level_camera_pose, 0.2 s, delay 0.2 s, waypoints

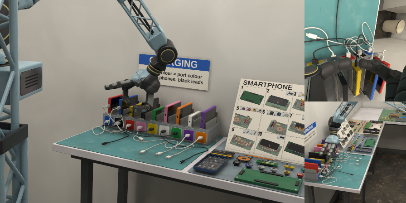R -69 372 1722, -46 86 22, -77 -51 38, 13, tips 0 -19 158, 30 123 158, 0 17 160, -30 124 157. Camera 495, 1 20 98, 100 -5 0
R483593680454586522423449538013t500500500i500500500m500500500r500500500

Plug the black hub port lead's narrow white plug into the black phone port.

R480596663466593515407464511013i500502498r500499501
